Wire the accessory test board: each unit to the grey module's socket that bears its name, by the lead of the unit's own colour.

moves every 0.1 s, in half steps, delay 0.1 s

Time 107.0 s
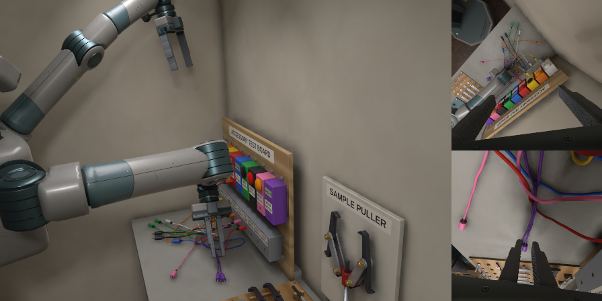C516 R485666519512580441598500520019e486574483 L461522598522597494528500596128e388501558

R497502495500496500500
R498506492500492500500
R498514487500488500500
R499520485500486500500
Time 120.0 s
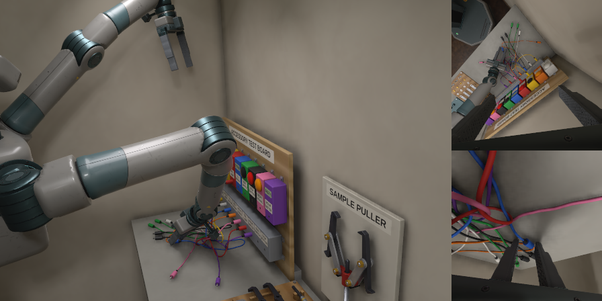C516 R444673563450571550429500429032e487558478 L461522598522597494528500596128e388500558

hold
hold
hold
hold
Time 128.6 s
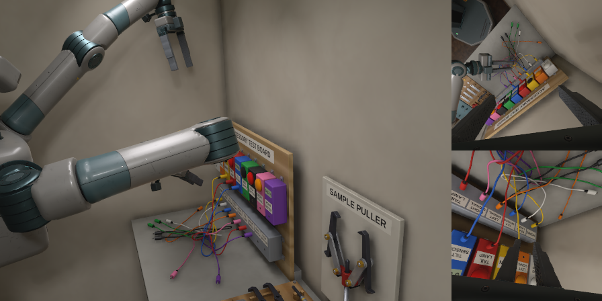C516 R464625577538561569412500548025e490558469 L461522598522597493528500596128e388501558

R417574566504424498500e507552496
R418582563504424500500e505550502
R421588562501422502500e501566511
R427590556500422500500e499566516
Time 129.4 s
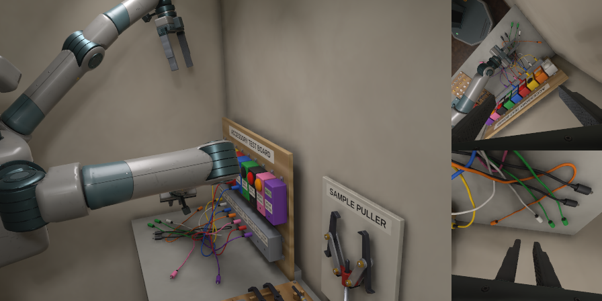C516 R440653597471560574407499464025e488569479 L462522598522597494528500596128e388501558

R462574541503444501500
R470560530502462499500
R480540519500480500500
R487520506
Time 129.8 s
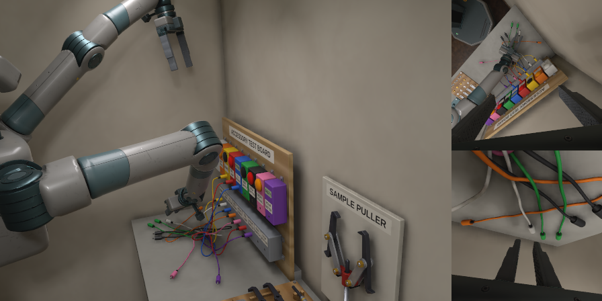C516 R435664603452559565419500441025e477565498 L461522599522597493528500596128e388501558

hold
R496500497
hold
hold
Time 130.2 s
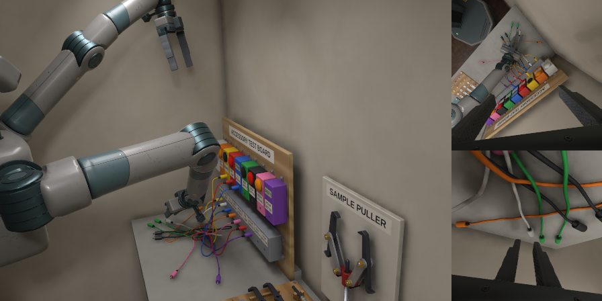C516 R434665603452559565420500440025e476566499 L461522598522597494528500596128e388501558

hold
hold
R499498498
R501498497
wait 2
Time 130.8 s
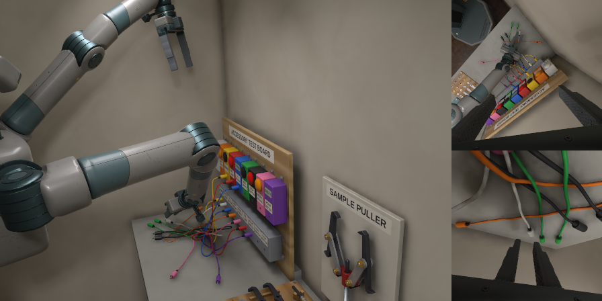C516 R435665603452559565420500441025e476566499 L461522598522597493528500596128e388501558

hold
R497502499498500496500
R496506500493498495500
R491514500486498489500
R491518500481496485500
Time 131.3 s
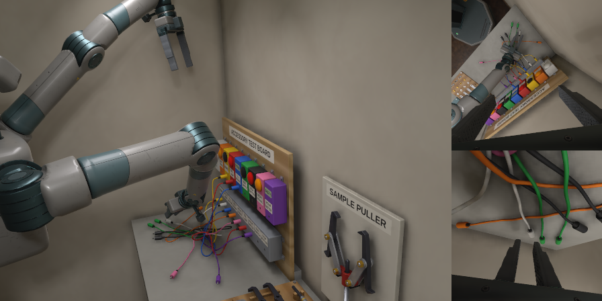C516 R435666603453561563420500440025e474563502 L461522598522597494528500596128e388501558

R492522502484498486500
R493522504487498488500
R493526504
R493524504
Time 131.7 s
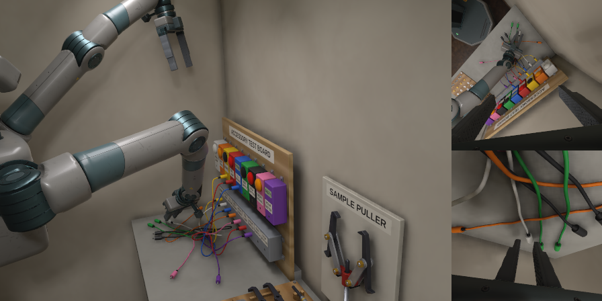C516 R433670604456570557421500439025e467559509 L461522598522597493528500596128e388501558

R496518502
hold
hold
hold
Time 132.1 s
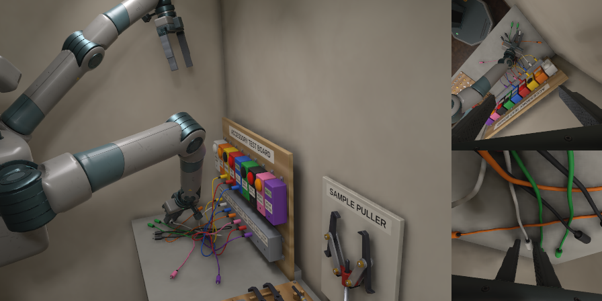C516 R433673604457571556421500439025e466561510 L461522598522597493528500596128e388501558

R496498497500500500474
hold
hold
hold
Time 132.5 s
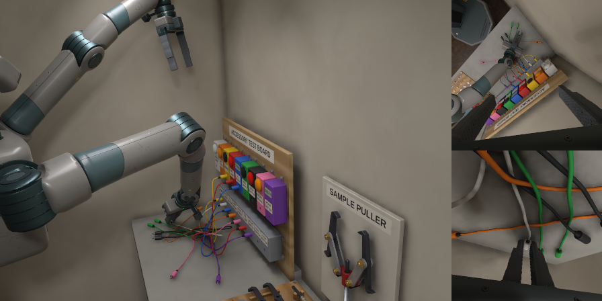C516 R433673604457571556421500439012e466561510 L461522598522597493528500596128e388501558

hold
hold
R500484496
R504468491500502500500
R513448489500504500500
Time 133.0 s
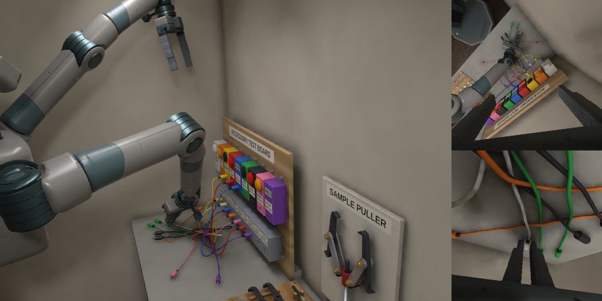C516 R433672604457571556421500439012e466559510 L461522598522597493528500596128e388501558

R523432488500508500500
R539414498500522500500
R555400508501538502500
R564398522503556501500
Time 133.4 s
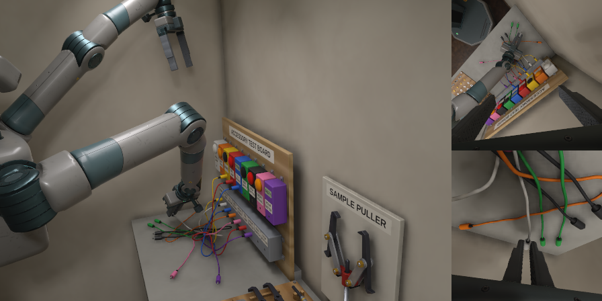C516 R438661603461571559416500445012e468548505 L461522598522597493528500596128e388501558

R563404529503566501500
R560412530503572501500
R558418527503574501500e541524453
R555426524503574501500e527528473
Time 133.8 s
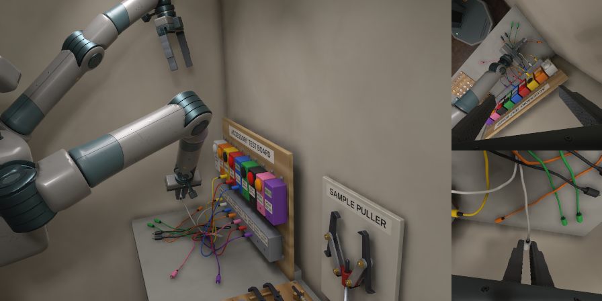C516 R447647607482570569403500475012e473545497 L461522598522597493528500596128e388501558

R551432522504574500500e508522498
R547438519504576498500
R541444515504576498500
R537450511502576499500
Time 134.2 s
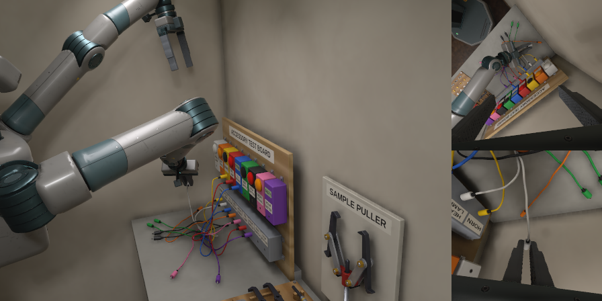C516 R457634612516569571403499523012e475547496 L461522598522597493528500596128e388501558

R535454507503576496500
R535458507504576496500
R532462506505576493500
R533466508505576493500e418500583
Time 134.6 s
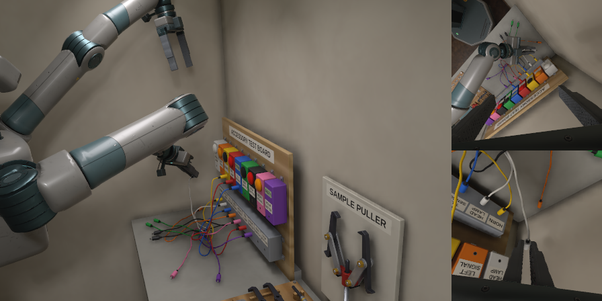C516 R463627614545568558422500562012e465546507 L461522598522597493528500596128e388501558

R532468511504574494500
R536474513499570503500
R539482516495560512500
R539492516494544514500
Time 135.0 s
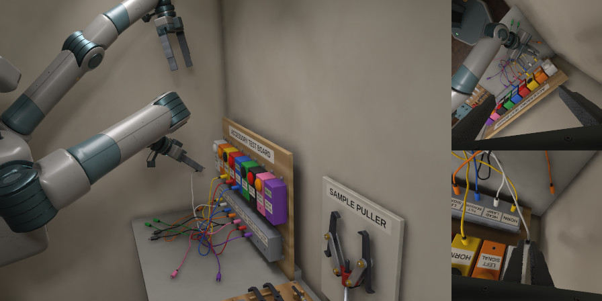C516 R469623616566567534454500589012e452548520 L461522599522597493528500596128e388501558

R538500513495526512500
R525502505
hold
R502498499
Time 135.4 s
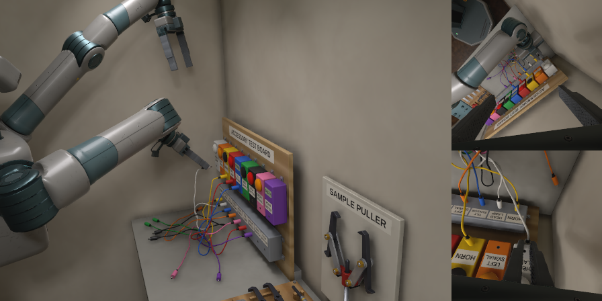C516 R475623618566572521469500595012e448551523 L461522599522597493528500596128e388501558

hold
hold
hold
R506500499
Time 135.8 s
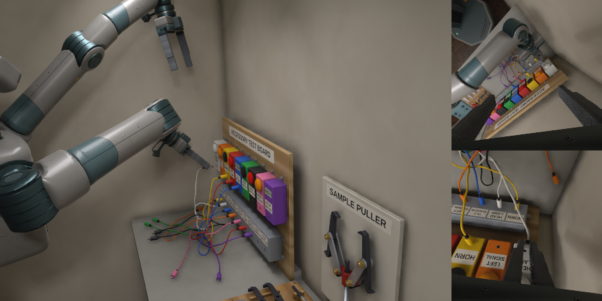C516 R475623618566572522468500595012e448552523 L461522598522597493528500596128e388501558

R514500502
R521500503
R522498505
R522496505
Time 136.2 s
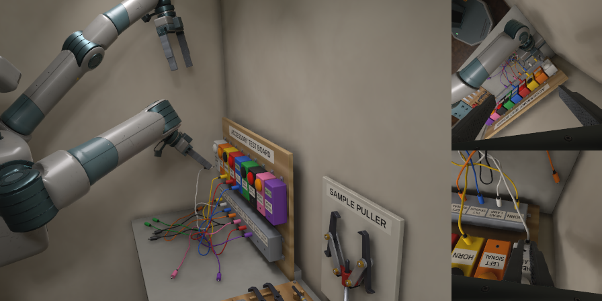C516 R478623619566572522468500595012e449553523 L461522599522597493528500596128e388501558

R522496505
R522496505
R528496506502500499500
R526498507
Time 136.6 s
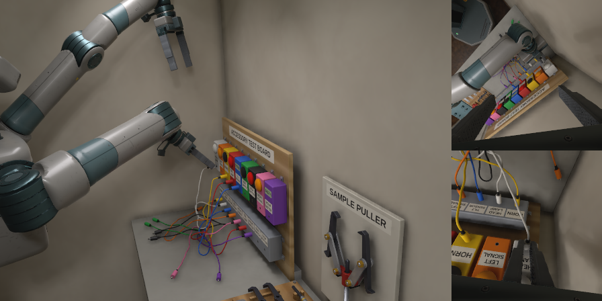C516 R480623620566572521468501595012e449554524 L461522598522597494528500596128e388501558

R521498505
R504498500
R496498497
R494498496
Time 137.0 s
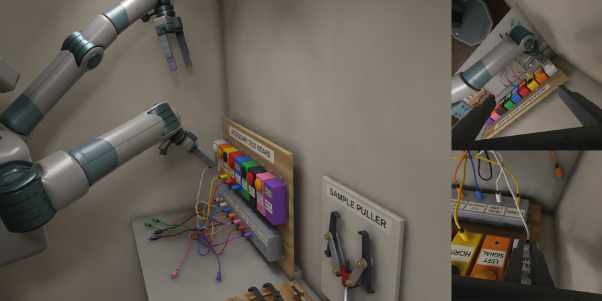C516 R482623620565573521469500595012e449554524 L461522598522597493528500596128e388502559

hold
hold
hold
hold
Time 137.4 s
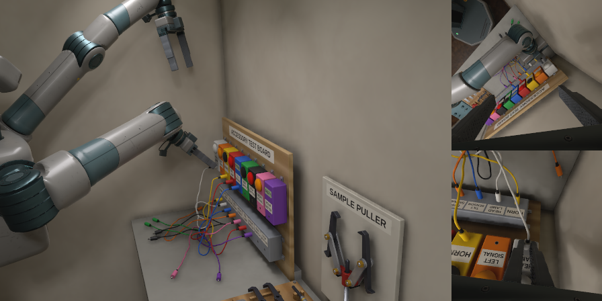C516 R482623620566572522469500595012e449554523 L461522599522597493528500596128e388501558

hold
R496498497500500500510
R496498497500500500507
hold
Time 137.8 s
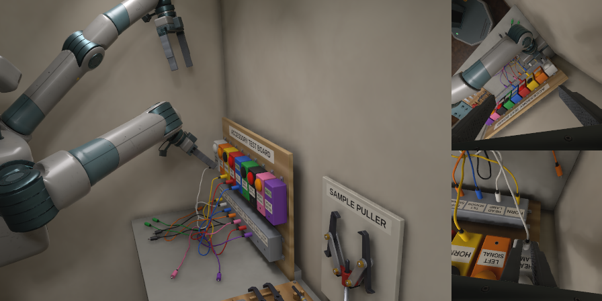C516 R481623620566572522468500595022e449554524 L461522599522597493528500596128e388501558

hold
R496492496
R487484493
R476472487501500502500
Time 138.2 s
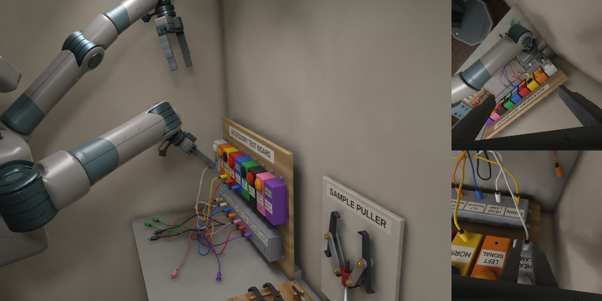C516 R481623620566572522468500595019e449554524 L461522599522597493528500596128e388501558

R463462480499502503500
R450462462499512507503
R437472436496528515500
R430488414496544520500
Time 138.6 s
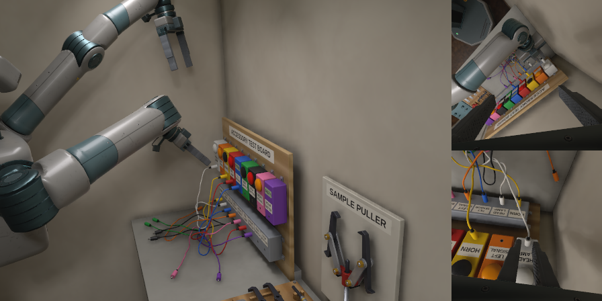C516 R475618616565573520472500596022e449549522 L461522598522597493528500596128e388501558

R434506403496560520500
R440522402499570516503
R446534409500574513500
R446542415500576513500
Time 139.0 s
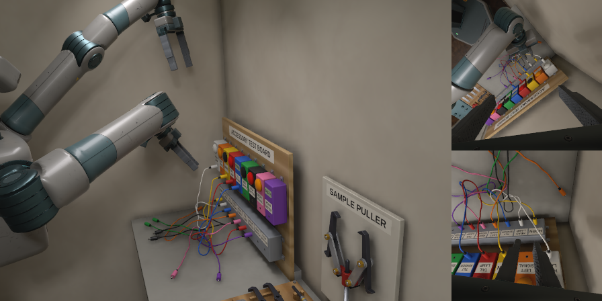C516 R463619600559581495510499599025e447547523 L461522598522597493528500596128e388501558

R446548419502576513500
R446550424504576512503
R448552427505576511500
R450552436506576513500
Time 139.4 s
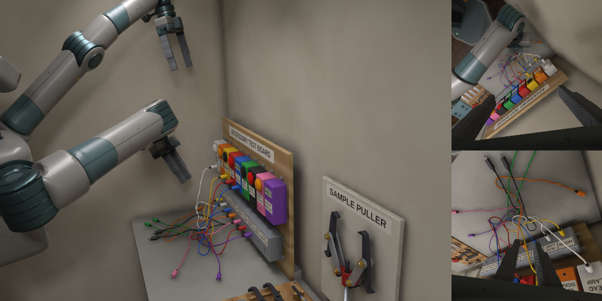C516 R454628587546585473551499586028e447554525 L461522599522597493528500596128e388501558

R454550444508576512500
R458546456507574510500
R459544467508574507500
R462542477507574505500
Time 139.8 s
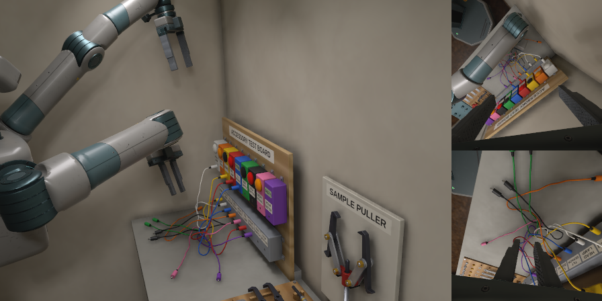C516 R447636580526588461583500556028e450561524 L461522598522597493528500596128e388501558

R464540487509576504500
R468538494509576504500
R470536499510576502500
R471538501507574501500
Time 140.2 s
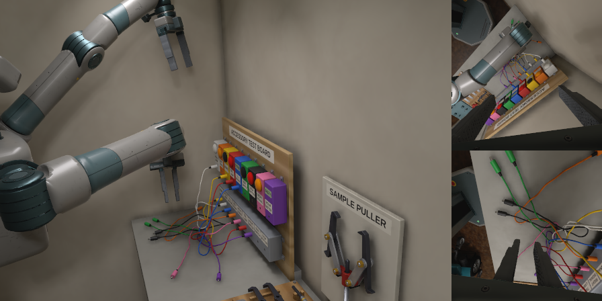C516 R442643578506591458599500515028e452568523 L461522599522597493528500596128e388501558

R471536501506574499500
R470538504506574499500
R471536505506576499500
R471538505504576500500
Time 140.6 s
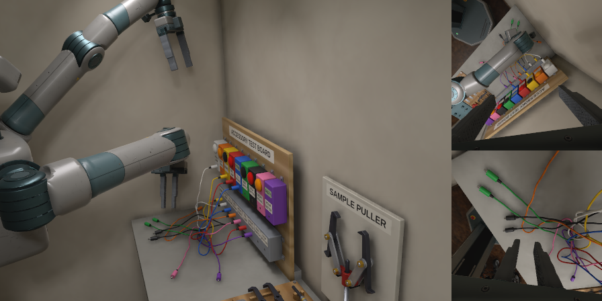C516 R437650579489592463596500472028e455573521 L461522599522597493528500596128e388501558

R471538505502576499500
R472538507502576499500
R472538507502576499500
R472538507502574499500
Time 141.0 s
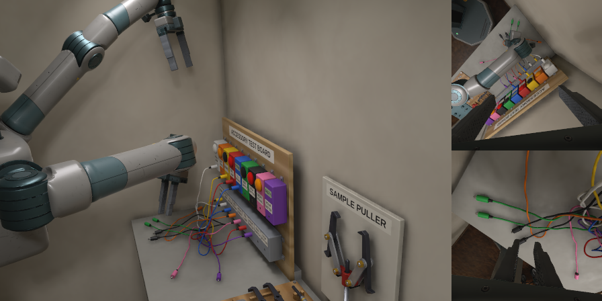C516 R432656581475593472575500434028e460578517 L461522598522597493528500596128e388501558

R471542505502572499500e531520469
R472542503502560499500e528522471
R476536501500544500500e519520479 Le503508514
R484526499500528500500
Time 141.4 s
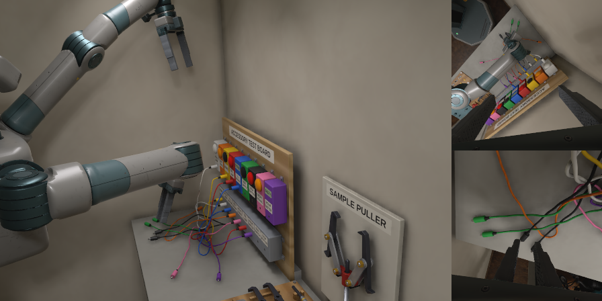C516 R428664582467593483546500411028e466581512 L461522598522597494528500596128e388502559

hold
R495506498
hold
hold
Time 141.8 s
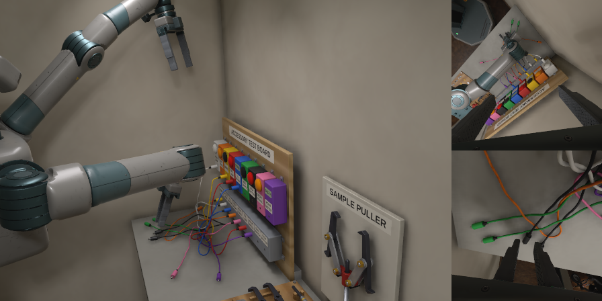C516 R427665582466593485541500409028e466582511 L461522598522597493528500596128e388501558

hold
R498502496500498504500
R495508494497496508500
R495516494496494511500
R495524494496494509500
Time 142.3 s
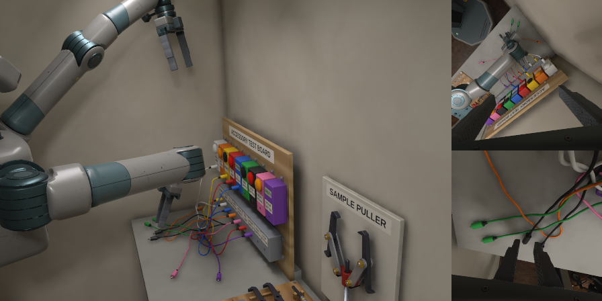C516 R427667581464592484542500409028e466585511 L461522598522597493528500596128e388501558

R497528495
R496528496
R498518496
hold
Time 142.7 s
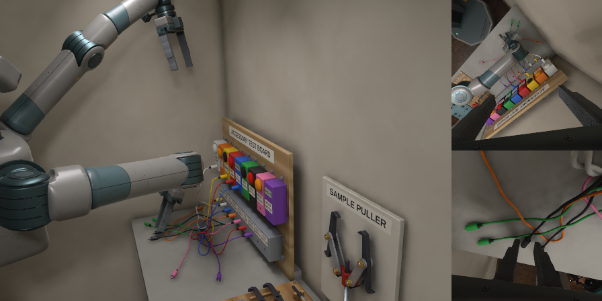C516 R426671581461590481544500410028e464588512 L461522599522597493528500596128e388501558

hold
hold
R499498498500500500471
hold
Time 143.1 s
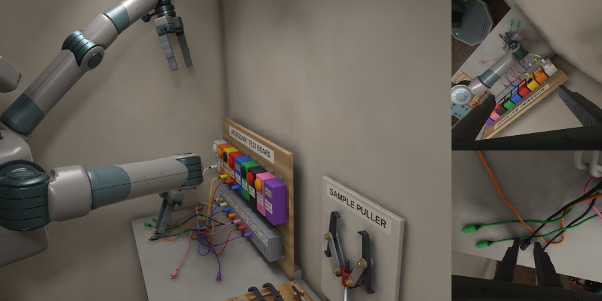C516 R426672581461590481544500410028e464589512 L461522598522597493528500596128e388501558

hold
hold
hold
hold
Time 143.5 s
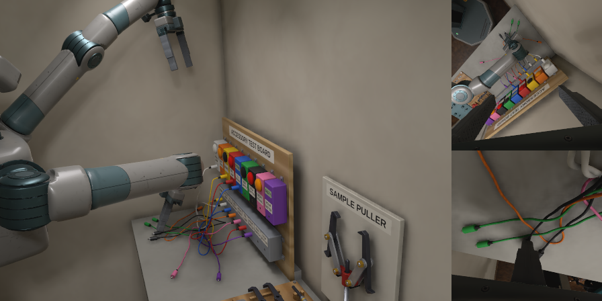C516 R427672581461590481544500410000e464588512 L461522598522597493528500596128e388501558

R496496497
R496488497
R498474496
R498458496
R503448492500496500500
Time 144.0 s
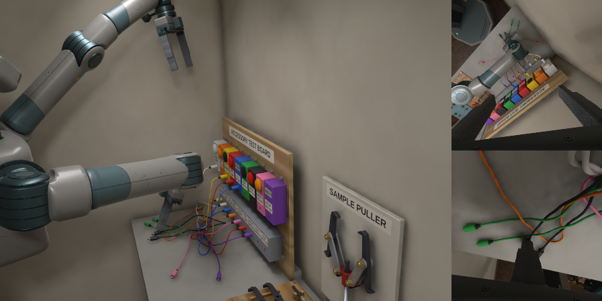C516 R426670581461590481544500410000e464588512 L461522598522597493528500596128e388501558

R508444485500490500500
R512452479500486500500
R512466479501486502500
R510480484500490500500
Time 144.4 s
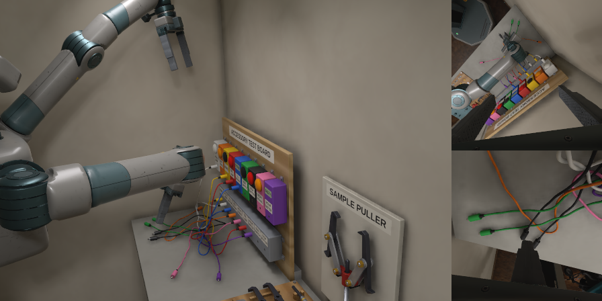C516 R427662579462590480548500412000e466582511 L461522598522597493528500596128e388501558

hold
R500496496
hold
hold
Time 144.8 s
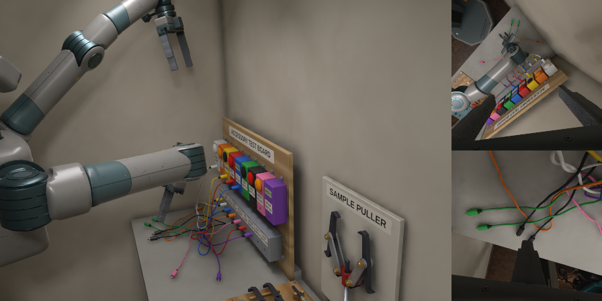C516 R429660577463590478551500414000e467581510 L461522598522597493528500596128e388501558

R496508504499502503512
R492518511499504503529
R487534515497506504500
R483544515497508504500
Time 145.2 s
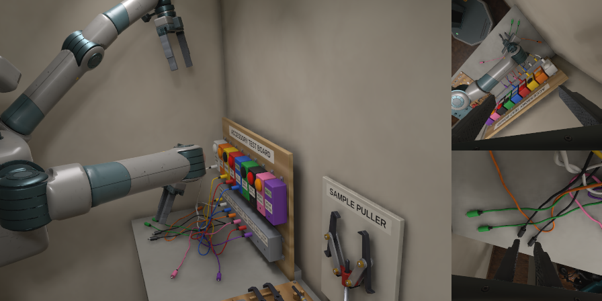C516 R428662578461590478550500414029e466582511 L461522598522597493528500596128e388501558

R482548509497508504500
R483544502
R487538496499504503500
R490530494
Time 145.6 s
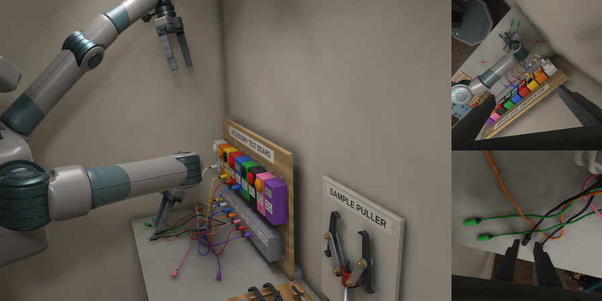C516 R425670580459588478547500412029e463589513 L461522599522597493528500596128e388501558

R493520495
hold
hold
hold
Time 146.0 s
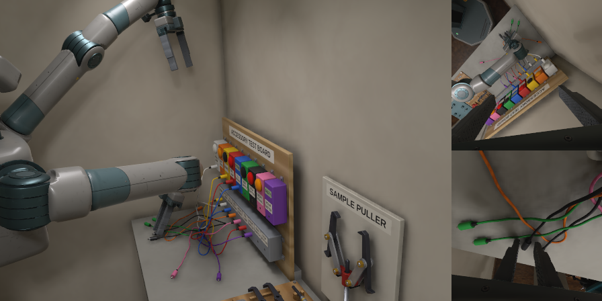C516 R425673580458588478546500411029e463591513 L461522598522597493528500596128e388501558

R499498498502500499471
hold
hold
hold
R501492497
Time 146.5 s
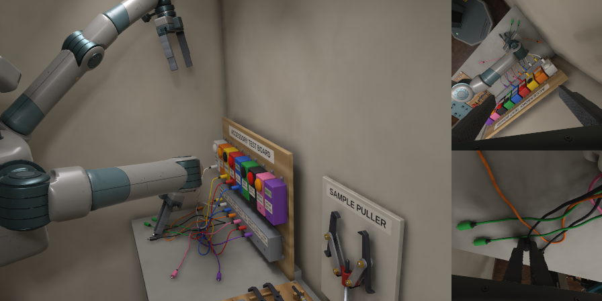C516 R425673580458588479546501411012e463591512 L461522598522597493528500596128e388501558

R502484499
R505472502
R510462502500498500500
R515454499500494500500
